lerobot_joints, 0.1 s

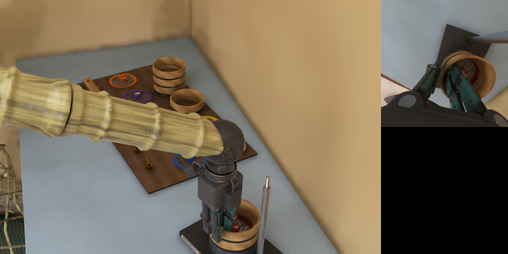R joints 121 50 33 86 -65 -62 -104, 800 -492 110, 0 0 -100, 83 55 0, 22. Torso joints 603. Base. Camera 693 -1276 942, 5 81 -58, 100 -6 0
{"j1.pos": 121.2, "j2.pos": 50.2, "j3.pos": 33.4, "j4.pos": 86.2, "j5.pos": -65.5, "j6.pos": -61.9, "j7.pos": -103.8, "grip.pos": 19, "t1.pos": 603.4, "forward.pos": 0.0, "left.pos": 0.0, "turn_left.pos": 0.0}

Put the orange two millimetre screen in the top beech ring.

{"j1.pos": 121.5, "j2.pos": 50.3, "j3.pos": 33.4, "j4.pos": 86.3, "j5.pos": -65.3, "j6.pos": -62.1, "j7.pos": -103.8, "grip.pos": 19, "t1.pos": 603.6, "forward.pos": 0.0, "left.pos": 0.0, "turn_left.pos": 0.0}
